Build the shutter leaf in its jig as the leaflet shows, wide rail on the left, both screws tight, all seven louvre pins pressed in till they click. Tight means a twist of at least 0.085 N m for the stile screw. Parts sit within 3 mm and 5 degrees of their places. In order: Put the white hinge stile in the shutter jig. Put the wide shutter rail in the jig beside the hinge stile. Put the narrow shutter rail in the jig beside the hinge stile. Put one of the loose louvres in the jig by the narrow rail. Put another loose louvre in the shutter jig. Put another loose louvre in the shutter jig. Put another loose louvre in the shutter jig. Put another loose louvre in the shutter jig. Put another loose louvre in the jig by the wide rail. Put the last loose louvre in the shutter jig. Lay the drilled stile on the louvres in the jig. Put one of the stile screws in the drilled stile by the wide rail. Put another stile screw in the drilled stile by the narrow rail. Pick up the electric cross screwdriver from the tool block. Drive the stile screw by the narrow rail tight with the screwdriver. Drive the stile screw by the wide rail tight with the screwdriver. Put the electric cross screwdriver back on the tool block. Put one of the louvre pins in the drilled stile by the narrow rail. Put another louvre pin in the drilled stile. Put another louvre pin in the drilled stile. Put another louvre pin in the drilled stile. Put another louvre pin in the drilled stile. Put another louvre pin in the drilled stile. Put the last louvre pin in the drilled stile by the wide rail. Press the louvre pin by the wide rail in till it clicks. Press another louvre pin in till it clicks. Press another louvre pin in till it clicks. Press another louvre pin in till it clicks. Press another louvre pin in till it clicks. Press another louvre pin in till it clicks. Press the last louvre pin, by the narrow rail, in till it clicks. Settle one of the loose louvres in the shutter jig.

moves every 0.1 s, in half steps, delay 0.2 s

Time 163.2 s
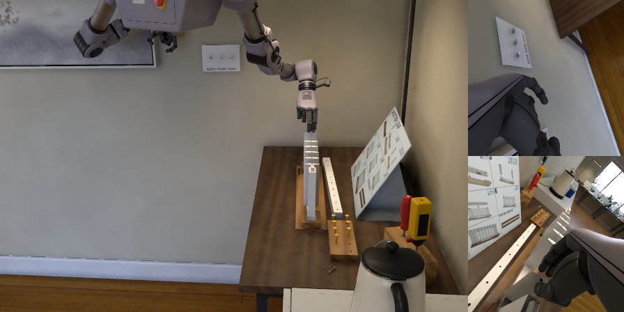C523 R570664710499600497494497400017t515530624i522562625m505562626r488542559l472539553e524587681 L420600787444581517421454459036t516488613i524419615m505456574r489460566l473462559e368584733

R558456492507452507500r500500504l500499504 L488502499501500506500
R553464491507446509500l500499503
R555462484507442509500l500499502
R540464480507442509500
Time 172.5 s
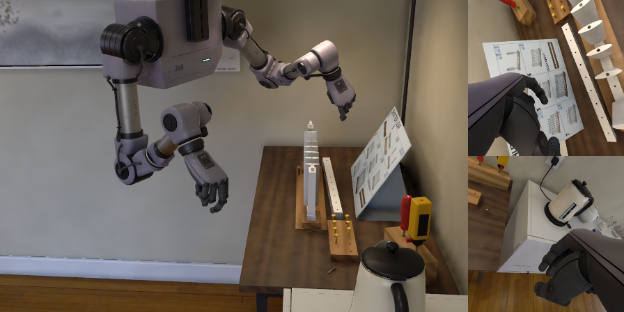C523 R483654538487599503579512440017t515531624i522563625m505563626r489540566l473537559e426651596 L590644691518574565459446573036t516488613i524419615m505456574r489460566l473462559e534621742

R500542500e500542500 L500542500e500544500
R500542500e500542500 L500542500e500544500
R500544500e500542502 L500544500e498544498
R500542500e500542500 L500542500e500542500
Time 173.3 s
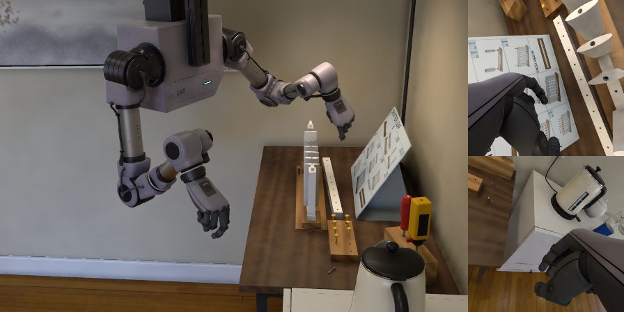C523 R483672538487599503579512440017t515531624i522563625m505563626r489540566l473537559e426668596 L590662691518574565459446573036t516488613i524419615m505456574r489460566l473462559e534639741

R500542500e498540500 L500544500e498544498
R500542500e500542500 L500542500e500542500
R500542500e500542500 L500542500e500542500
R500540500e500542500 L500540500e502540500
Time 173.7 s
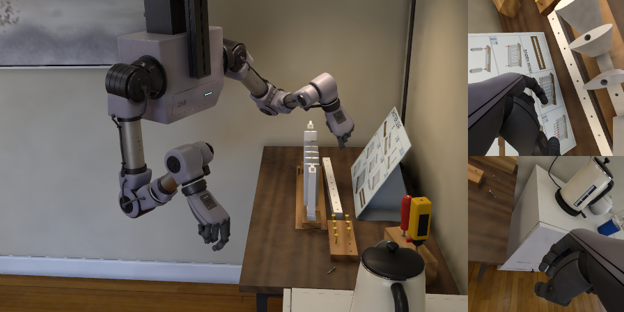C523 R483681538487599503579512440017t515531624i522563625m505563626r489540566l473537559e426677596 L590671691518574565459446573036t516488613i524419615m505456574r489460566l473462559e534648741

R500542500e500542500 L500542500e500542500
R500542500e500542500 L500542500e500542500
R500540500e502542500 L500540500e502540502
R500534500e506542495 L500532500e507530507
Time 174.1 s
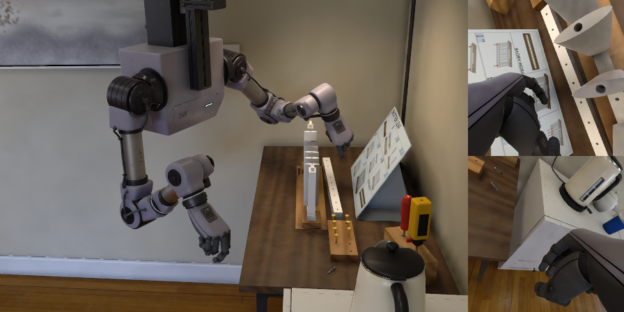C523 R483690538487599503579512440017t515531624i522563625m505563626r489540566l473537559e426686596 L590680691518574565459446573036t516488613i524419615m505456574r489460566l473462559e534657742

R500528500e507538493 L500526500e511522509
R500518500e504526496 L500518500e507516505
R500510500e502512500 L500512500e502510502
hold
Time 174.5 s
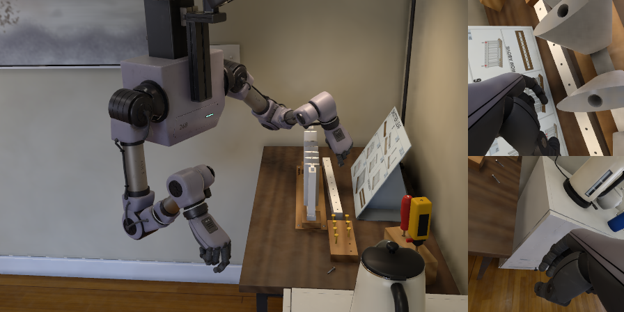C523 R483697538487599503579512440017t515531624i522563625m505563626r489540566l473537559e427695595 L590686691518574565459446573036t516488613i524419615m505456574r489460566l473462559e535664743

hold
L517498524510496495500
R500502500 L531494551517490490500
L546490574527486487500
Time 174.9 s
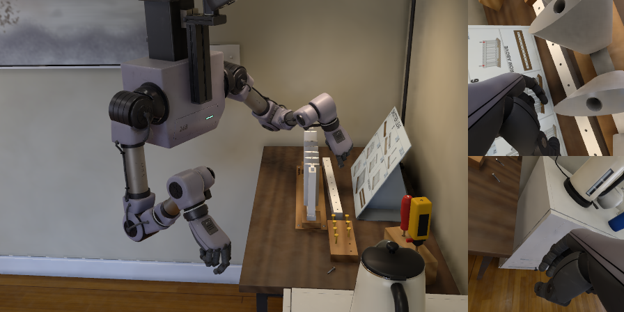C523 R483697538487599503579512440017t515531624i522563625m505563626r489540566l473537559e427697595 L590687691518574565458446573036t516488613i524419615m505456574r489460566l473462559e536665743

L553486587531482485500
L556482599535476484500
L557474607537472486500
L558470613535466488500
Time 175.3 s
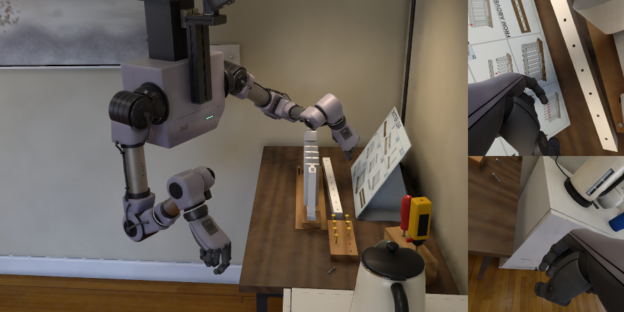C523 R483698538487599503579512440017t515531624i522563625m505563626r489540566l473537559e427697595 L600684708515558580445438556036t516488613i524419615m505456574r489460566l473462559e539655749

L554470615533462489500
L550472620527460489500
L550478620519456492500
L556492619505454491500
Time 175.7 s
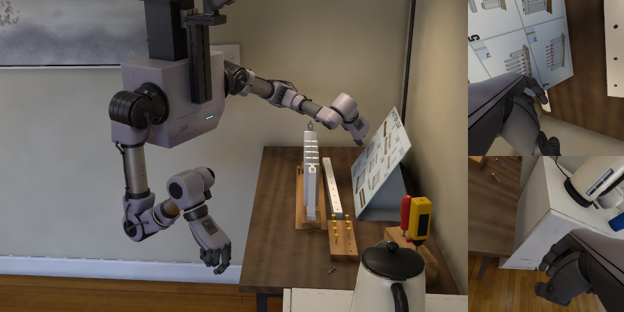C523 R483698538487599503579512440017t515531624i522563625m505563626r489540566l473537559e427697595 L611677733496536593430433523036t516488613i524419615m505456574r489460566l473462559e543644753

L559518609489456491500
L568542594471464487500
L574568573454474482500
L571578547447484477500
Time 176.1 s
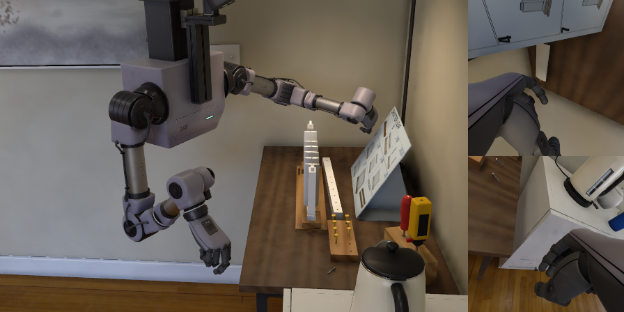C523 R483698538487599503579512440017t515531624i522563625m505563626r489540566l473537559e427697595 L622677757468537587422437498036t516488613i524419615m505456574r489460566l473462559e547642751

L567580525447492471500
L563574510446498467500
L560564502446502463500
L557548490450504461500
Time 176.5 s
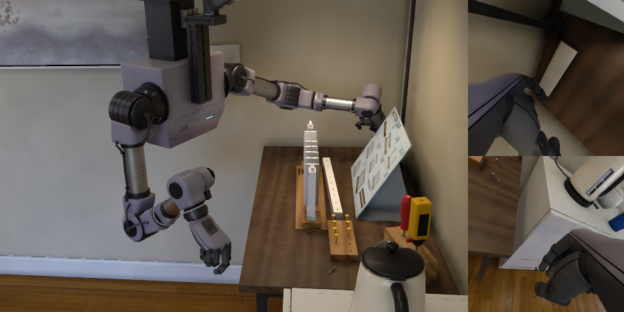C523 R483698538487599503579512440017t515531624i522563625m505563626r489540566l473537559e427697595 L637694766468571563413452509036t516488613i524419615m505456574r489460566l473462559e551645746

L550538481456504462500
L542526476462504466500
L532516477469504471500
L522510480476502478500
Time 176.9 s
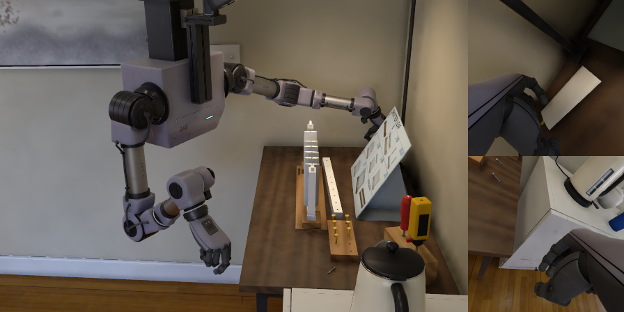C523 R483698538487599503579512440017t515531624i522563625m505563626r489540566l473537559e427697595 L648704763490593536404481522036t516488613i524419615m505456574r489460566l473462559e550643748

L515506486484502485500
L509504491491502491500
L505502493
L502502496498500498500
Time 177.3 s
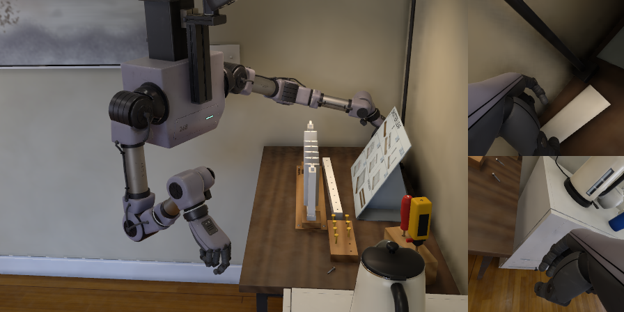C523 R483698538487599503579512440017t515531624i522563625m505563626r489540566l473537559e427697595 L653706760504598522403498525036t516488613i524419615m505456574r489460566l473462559e549641750

hold
hold
hold
hold
hold
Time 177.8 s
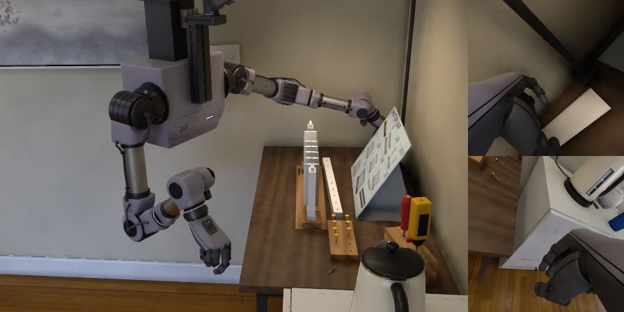C523 R483698538487599503579512440017t515531624i522563625m505563626r489540566l473537559e427697595 L654706759505598520403500525036t516488613i524419615m505456574r489460566l473462559e549641750

L502500500
hold
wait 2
L498514498
L498528498
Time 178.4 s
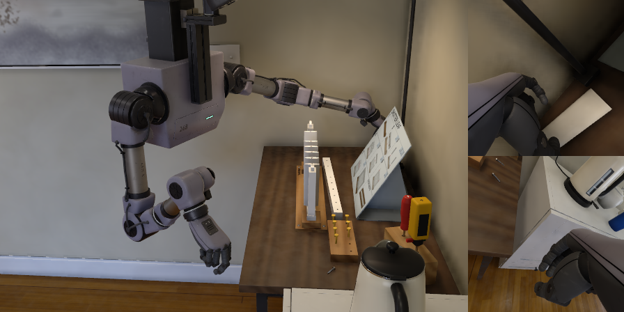C523 R483698538487599503579512440017t515531624i522563625m505563626r489540566l473537559e427697595 L654706759505598520403500525036t516488613i524419615m505456574r489460566l473462559e549642749

L498538498
L500538500
L500534500
L500530500
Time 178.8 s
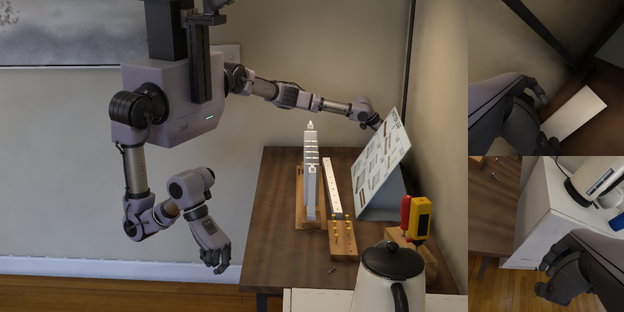C523 R483698538487599503579512440017t515531624i522563625m505563626r489540566l473537559e427697595 L654711759505598520403500525036t516488613i524419615m505456574r489460566l473462559e549646747

L500524500
L500518500
Li500499500
L496512500
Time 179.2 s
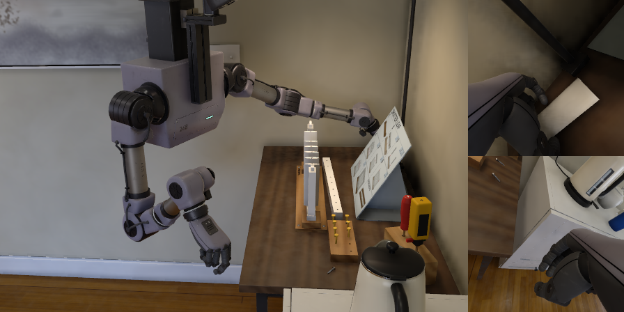C523 R483698538487599503579512440017t515531624i522563625m505563626r489540566l473537559e427697595 L654717759505598520403500525035t516488613i524420614m505456574r489460566l473462559e550650742

Li500497501
hold
Lt500498497i500500498
Lt500494496i500503497
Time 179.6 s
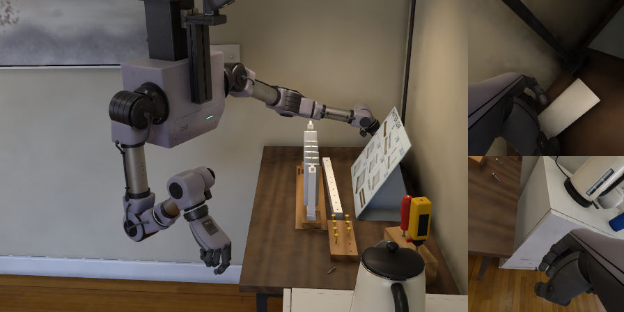C523 R483698538487599503579512440017t515531624i522563625m505563626r489540566l473537559e427697595 L654717759506598520403500525035t515489613i524421613m505456574r489460566l473462559e551651742

L496514500t500494496i500504497
L496512500t500495498i500505499
L496510500t500497499i500505500
L494510501t500497499i500500501
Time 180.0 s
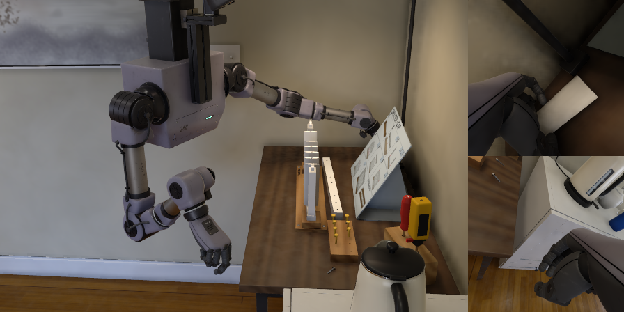C523 R483698538487599503579512440017t515531624i522563625m505563626r489540566l473537559e427697595 L655718759506598520403501525029t515483609i524423609m505456574r489460566l473462559e551652741

Lt500494499i500502500m500500499r500500499
L492510501t501493499i500503500m500500497r500500497l500500498
hold
L494500501t501496499m500500497r500500497l500500497
L494488501m500500497r500499497
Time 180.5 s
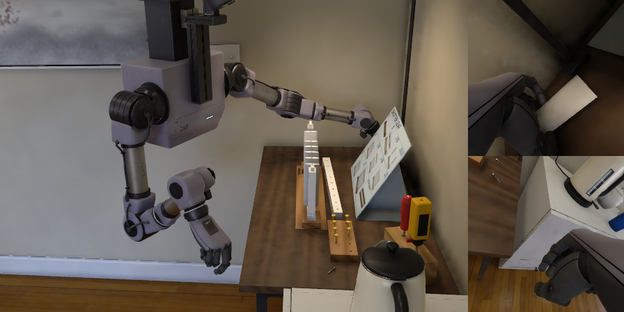C523 R483698538487599503579512440017t515531624i522563625m505563626r489540566l473537559e427697595 L655718759506598520403501525026t515481608i524424608m505456573r489460565l473462559e551652741

L494476501i500505499m500500497l500499498
L498464500
L502456500t500496500i499505499m500500498r500499499l500499499
L502456500t500495500i499506499m500500498r500499498l500500498
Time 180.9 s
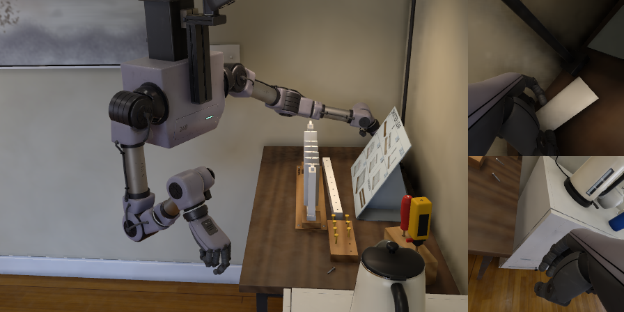C523 R483698538487599503579512440017t515531624i522563625m505563626r489540566l473537559e427697595 L654716759505598520403500525025t516480608i524424610m505456569r489459561l473462556e550650743

L500460500t500494499i499506498m500499498r500499498l500500498
L498468500t501492499i499507498m500499498r500499497l500499498
L500480498
Lt502492498m500500498r500500498l500499498
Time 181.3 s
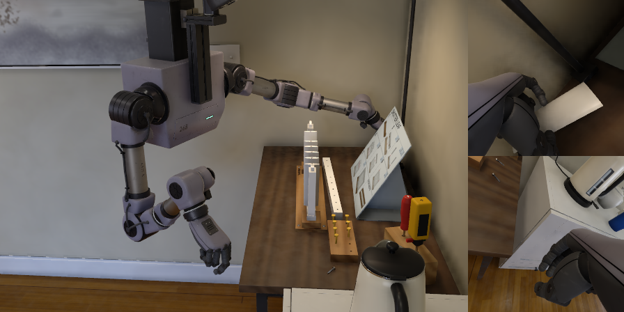C523 R483698538487599503579512440017t515531624i522563625m505563626r489540566l473537559e427697595 L654707759505598520403500525025t515480609i523425610m505456566r488458559l473461553e549643749

hold
hold
hold
R500496500 L500494500
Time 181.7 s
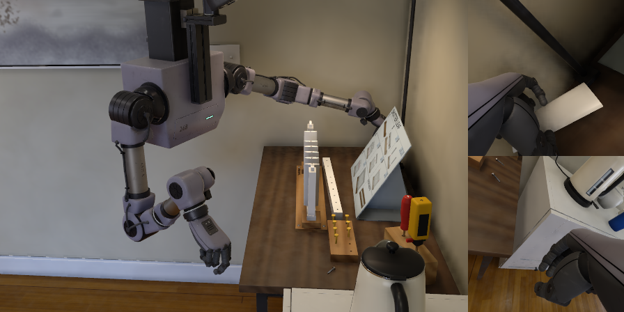C523 R483698538487599503579512440017t515531624i522563625m505563626r489540566l473537559e427697595 L654704758505598520403500525025t515480609i523425610m505455564r488458557l472460551e549640750

R500486500e500486500 L500484500e500484502
R500474500e498472502 L500474502e500474498
R502464500e498460502 L500466502i499508497m500499499r500499499e500464498
R500458500e500458500 L500458500e500456500
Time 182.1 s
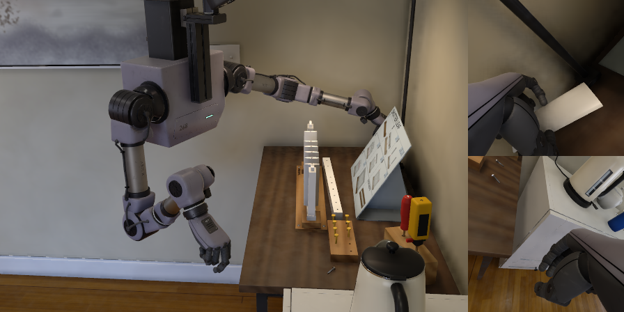C523 R483695538487599503579512440017t515531624i522563625m505563626r489540566l473537559e427696595 L654702758505598520403500525025t515479609i523425610m505455564r488458556l472460551e548639751

R500450500e506458495 L500450498e500448504
R500446500e507458493 L500446500e501444506
R502454500e504458498 L500454500e500452504
R500458500e500458500 L500456500e500456500
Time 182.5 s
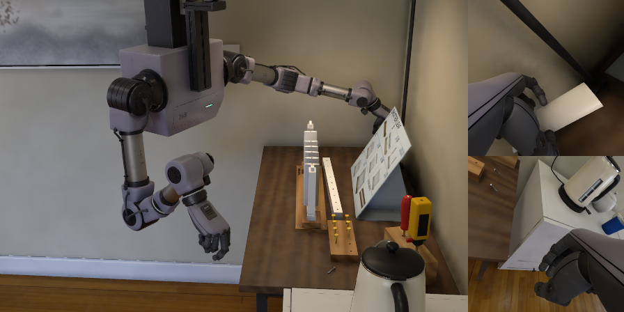C523 R483686538487599503579512440017t515531624i522563625m505563626r489540566l473537559e428687594 L654693758505598520403500525025t515480609i523425610m505454563r488457556l472460551e548629751

R500460500e498458500 L500460500e500458500
R500460500e498458502 L500460500e500460500
R500458500e498458502 L500458500e500458500
R500456500e500456500 L500456500e500456500
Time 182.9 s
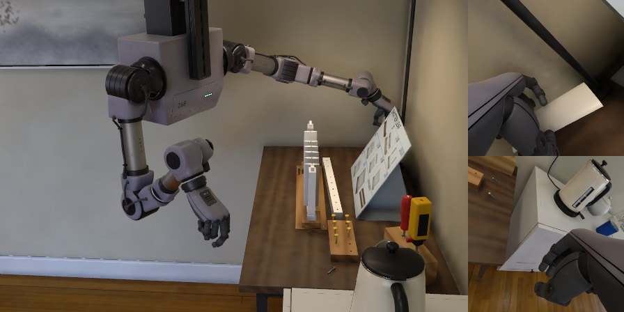C523 R483676538487599503579512440017t515531624i522563625m505563626r489540566l473537559e428678594 L654683759505598520403500525025t515480609i523425610m505454563r488457556l472460551e548620751

R500456500e500458500 L500456500e500456500
R500458500e498456500 L500458500e500458500
R500460500e498458502 L500460500e500458500
R500458500e500456500 L500456500e500456500
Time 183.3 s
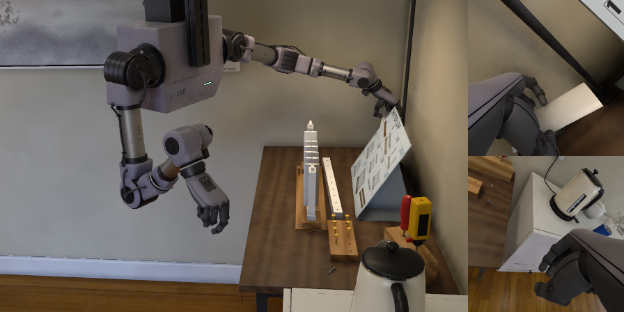C523 R483667538487599503579512440017t515531624i522563625m505563626r489540566l473537559e428669594 L654674759505598520403500525025t515480609i523425610m505454563r488457556l472460551e548610751

R500458500e500458500 L500456500e500456500
R500458500e498458500 L500458500e500458500
R500456500e500458500 L500458500e500458500
R500456500e500458500 L500456500e500456500
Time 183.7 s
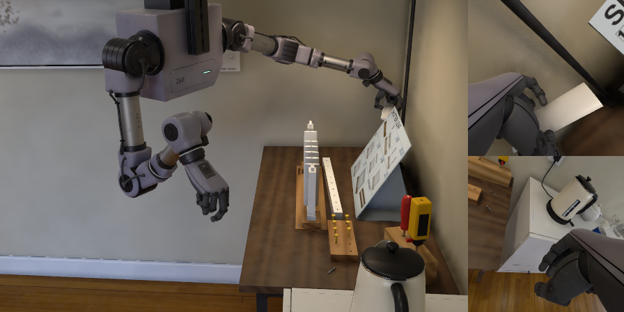C523 R483658538487599503579512440017t515531624i522563625m505563626r489540566l473537559e428660594 L654665759505598520403500525025t515480609i523425610m505454563r488457556l472460551e548601751

R500460500e498458502 L500458500e500458500
R500458500e498456502 L500458500e500458500
R500458500e498456502 L500460500e500460498
R500462500e496456504 L500462500e502464496
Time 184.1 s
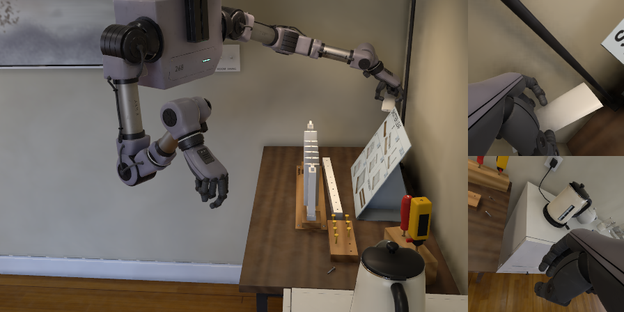C523 R483649538487599503579512440017t515531624i522563625m505563626r489540566l473537559e428651594 L654656759505598520403500525025t515480609i523425610m505454563r488457556l472460551e548592751

R500472500e493460507 L500470500e501472494
R500484500e494476505 L500484500e502484496
L500494500
hold
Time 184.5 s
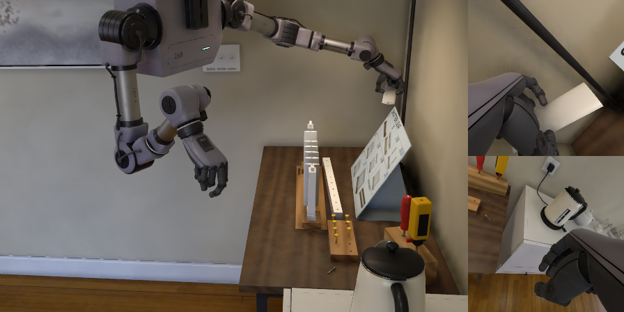C523 R483642538487599503579512440017t515531624i522563625m505563626r489540566l473537559e427642595 L654649759505598520403500525025t515480609i523425610m505454563r488457556l472460551e548585751

hold
hold
hold
R524494504505492493500t500498500i500502500m500502500 L480512502499496512500
R553488505509484487500t500495500i500505500m500505500 L458526500499492526500
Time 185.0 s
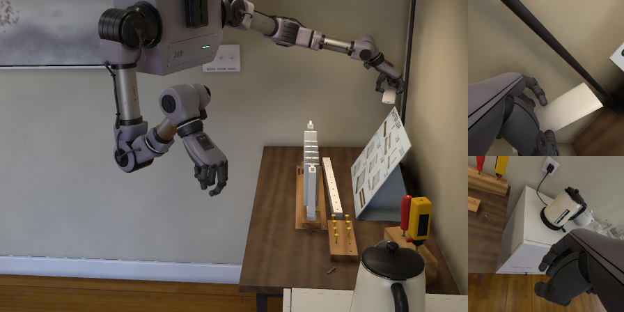C523 R483642538487599503579512440017t515531624i522563625m505563626r489540566l473537559e427641595 L654648759505598520403500525025t515480609i523425610m505454563r488457556l472460551e549584750

R577482506512478483500 L439536494496488537500
R589480509516476480500 L430538483496486543500
R601476510520472476500 L420538462495488549500
R609472509521468472500 L415536438491492549500
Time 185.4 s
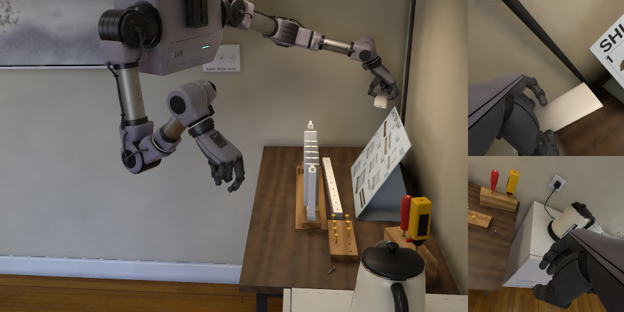C523 R496639539496599509587508451026t515527624i522567625m505567626r489540566l473537559e433640591 L643654758485597518404481519025t515480609i523425610m505454563r488457556l472460551e548584750

R611472509521466474500 L422528419490496543500
R616470513523466474500 L424524407490500541500
R616468513525466471500 L435518396487502535500
R612468513525468469500 L443514391485504530500
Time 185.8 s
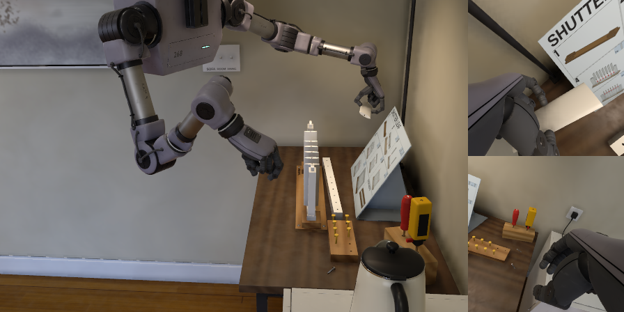C523 R519633542509596525596498473027t515526624i522568625m505568626r489540566l473537559e445637582 L625661744453588511414452516025t515480609i523425610m505454563r488457556l472460551e548589749

R606474514523470470500 L449510389484506526500
R596480517521474472500 L452508386484508522500
R582492518520476476500 L456504382482508520500
R566502518516480480500 L458502380480508518500
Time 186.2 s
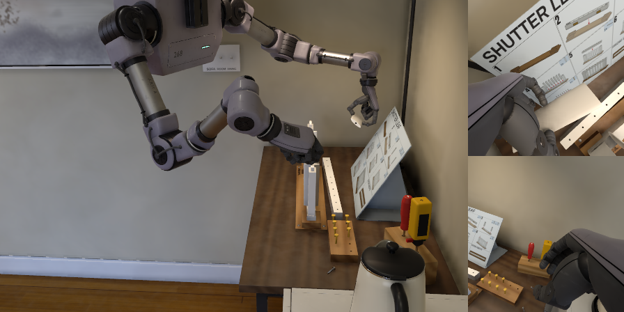C523 R543627546519587545598481495027t515526624i522568625m505568626r489540566l473537559e457631573 L613664721436577505426437524025t515480609i523425610m505454563r488457556l472460551e547597744

R544506514511486487500 L464498383479508514500
R525508510507492491500 L464496383479508514500
R515508507504496496500 L466494383481508514500
R508504503502498498500 L466494383481508512500
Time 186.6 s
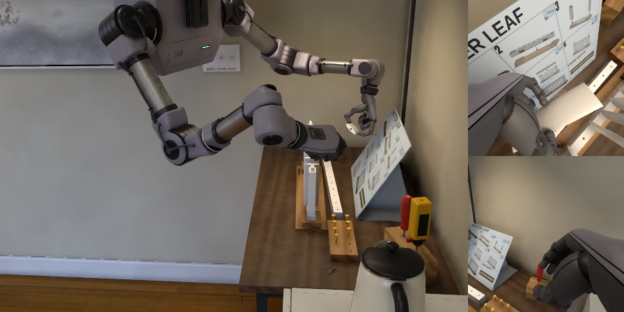C523 R555627550522580556595470505027t515526624i522568625m505568626r489540566l473537559e465626570 L604664696428569499435434538025t515480609i523425610m505454563r488457556l472460551e546607735

L468492383479508510500
R502500500 L468490383479508512500
L468488381481508512500
L468490381483506512500t503493499i499509496
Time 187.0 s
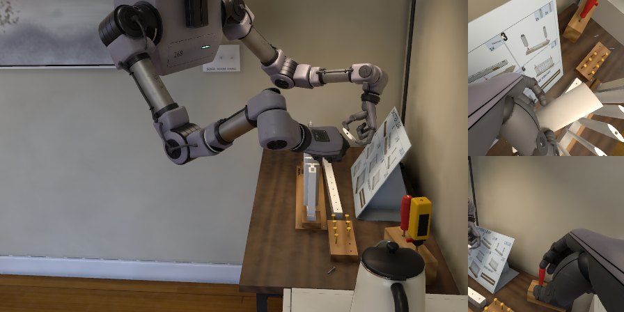C523 R557628551522578558595468506027t515526624i522568625m505568626r489540566l473537559e467625570 L596662670422562494444435551025t515480609i523425610m505454563r488457556l472460551e546616722

L466492383483506512500
L464492383483506514500
L464490383485504514500
L462490381485504514500
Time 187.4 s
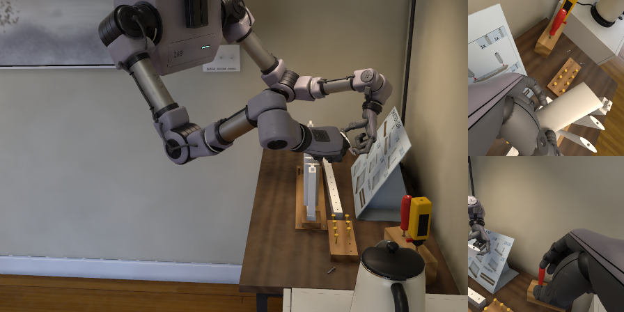C523 R557628551523578558595468506027t515526624i522568625m505568626r489540566l473537559e467625570 L589660645416554491453437562026t516480609i523425609m505454563r488457556l472460551e545623703

L460492381487504513500
L460492381489504513500
L460490383491504513500
L460488383491504511500t501491498i499507498
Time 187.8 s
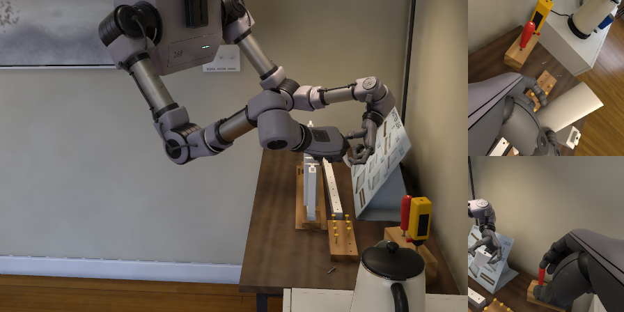C523 R557628551523578558595468506027t515526624i522568625m505568626r489540566l473537559e467625570 L581657619411544489461439569026t516480610i523426609m505454563r488457556l472460551e543626683

L458486386493504509500
L456486384495504509500
L459486392497502506500
L462486399498502504500
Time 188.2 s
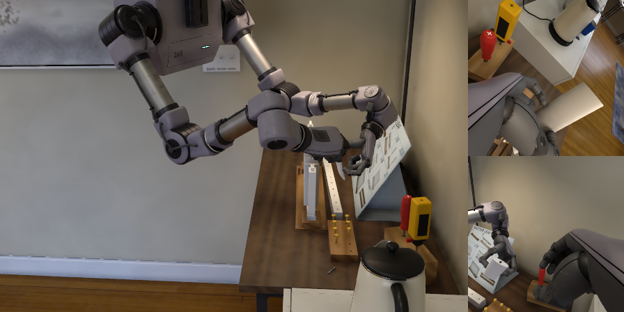C523 R557628551523578558595468506027t515526624i522568625m505568626r489540566l473537559e467625570 L572654595407536490469440574025t516480609i523425609m505454563r488457556l472460551e540623663

L468488417498502502500
L475490432
L483492455500500500500
L489494473
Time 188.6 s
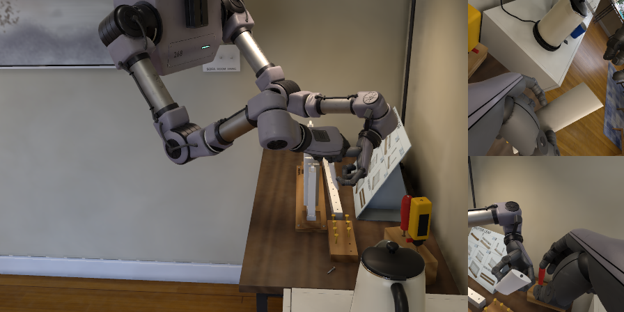C523 R557628551523579558595468506027t515526624i522568625m505568626r489540566l473537559e467625570 L564652574406532491473441576025t516480609i523425609m505454563r488457556l472460551e537617647

L492498483
L497500488
hold
L500498500
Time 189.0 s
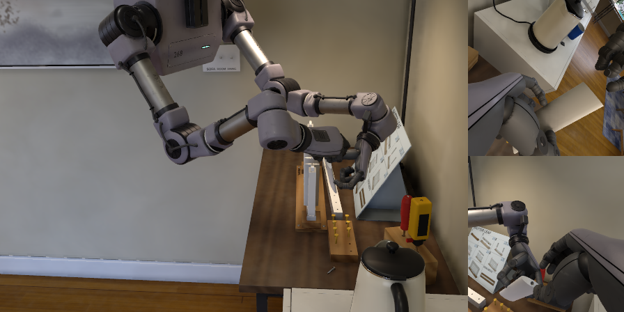C523 R557628551523578558595468506027t515526624i522568625m505568626r489540566l473537559e467625570 L561651568406532491473440576025t516480609i523425609m505454563r488457556l472460551e536613642

hold
hold
hold
hold
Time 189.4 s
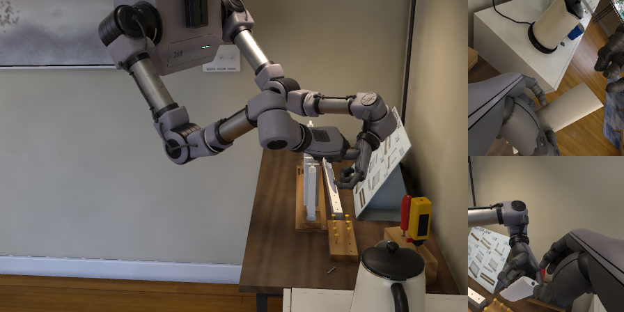C523 R557628551523578558595468506027t515526624i522568625m505568626r489540566l473537559e467625570 L561651568406532491472440575025t516480609i523425609m505454563r488457556l472460551e536613641

R499512510502496498500
R498524520504494496500
R501530526
R504528524
R506520518
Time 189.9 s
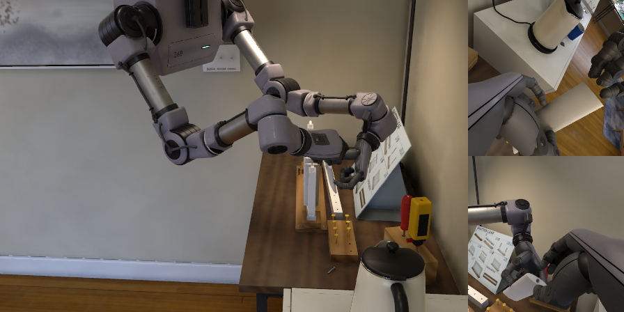C523 R557631553522577559594466508027t515526624i522568625m505568626r489540566l473537559e466626571 L561651568406532491472440576025t516480609i523425609m505454563r488457556l472460551e536613641

R505514512
R503508506
hold
hold
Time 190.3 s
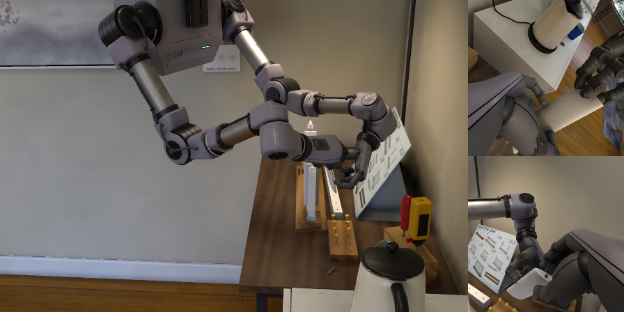C523 R558635557522577560594466508027t515526624i522568625m505568626r489540566l473537559e466627575 L561651568406532491472440576025t516480609i523425609m505454563r488457556l472460551e536613641

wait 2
Rt500503500i500497500m500496500
Rt500505500i500495500m500494500
hold
Rt500504500i500495500m500494500
Rt500503500i500495500m500494500
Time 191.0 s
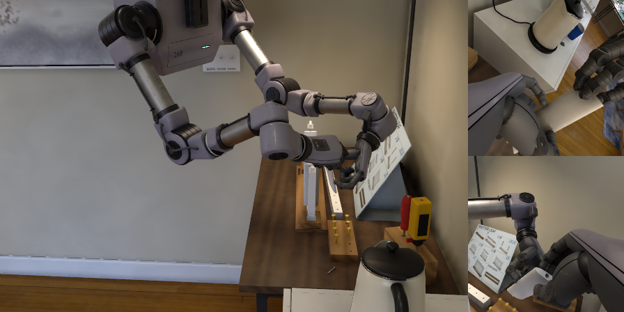C523 R558635557523577560594466508022t515528624i522565625m505565626r489540566l473537559e466628576 L561651568406532491472440576025t516480609i523425609m505454563r488457556l472460551e536613641

Rt500503500i500495500m500494500
Rt500504500i499495500m500494499
Rt500504500i499495500
Rt500499500i499494500m500499499
